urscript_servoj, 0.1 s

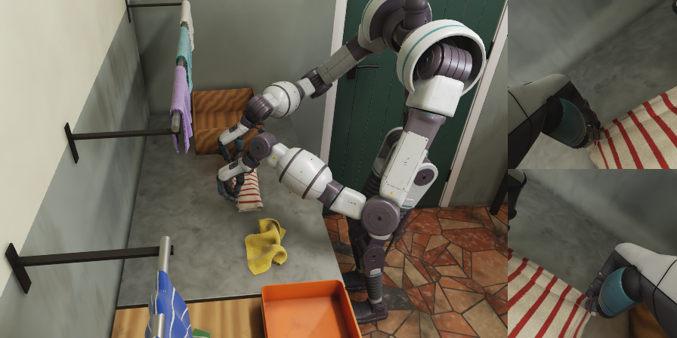R joints 34 33 -46 110 14 -78 51, 625 -107 861, 0 0 -100, 100 0 0, 0, tips 19 47 154, 26 64 155, 6 61 154. L joints 26 23 -32 108 9 -81 37, 635 108 858, -2 0 -100, -100 -1 2, 0, tips 21 -49 154, 29 -66 156, 5 -60 154. Torso joints 567. Base. Camera 666 1351 1913, -7 -79 -60, -100 10 -1
servoj([0.5872, 0.5778, -0.8116, 1.9129, 0.2418, -1.3568, 0.8833]) # right
rq_move(255) # right
set_thumb([0.019, 0.047, 0.154]) # right
set_index([0.026, 0.064, 0.155]) # right
set_middle([0.006, 0.061, 0.154]) # right
servoj([0.4532, 0.3960, -0.5634, 1.8774, 0.1497, -1.4135, 0.6407]) # left
rq_move(255) # left
set_thumb([0.021, -0.049, 0.154]) # left
set_index([0.029, -0.066, 0.156]) # left
set_middle([0.005, -0.060, 0.154]) # left
set_torso([0.567])
set_base([0.000, 0.000, 0.0000])

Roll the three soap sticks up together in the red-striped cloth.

servoj([0.5902, 0.5712, -0.8133, 1.8938, 0.2398, -1.3447, 0.8790]) # right
set_thumb([0.024, 0.074, 0.144]) # right
set_index([0.028, 0.045, 0.147]) # right
set_middle([0.007, 0.055, 0.151]) # right
servoj([0.4555, 0.3935, -0.5641, 1.8610, 0.1490, -1.4004, 0.6379]) # left
set_thumb([0.024, -0.076, 0.143]) # left
set_index([0.029, -0.045, 0.147]) # left
set_middle([0.007, -0.053, 0.151]) # left
set_base([0.000, 0.000, -0.0001])
